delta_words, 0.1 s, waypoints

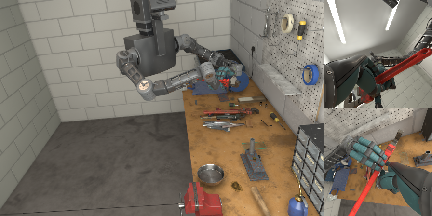R 220 644 1425, -32 50 80, 80 60 -6, 0, tips 26 83 87, 25 143 97, 5 41 64, -10 38 58. L 278 616 1409, -58 43 -70, 27 90 33, 27, tips 15 -23 124, 20 -65 125, 4 -66 125, -12 -66 122. Camera 1061, -5 48 88, 99 11 0

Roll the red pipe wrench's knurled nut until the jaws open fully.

R right 7 down 12 away 10 tipaway 0t501500500i504498502m500499500r500499501 L right 1 up 2 tipaway 0 close 15t503454478i500520492m501508497r501507498
